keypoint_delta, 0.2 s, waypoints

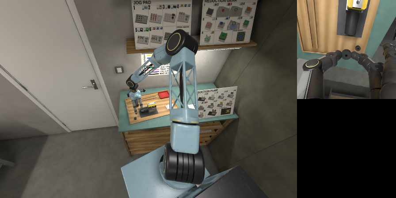R -119 867 704, 1 100 0, 36 0 -93, 21, tips 0 -24 176, 30 100 175, 0 21 178, -30 100 175. Camera 1916, 0 75 66, 100 0 0

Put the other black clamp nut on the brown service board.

R471544494505500486493501513t500510497i500500500m500484494r500500500
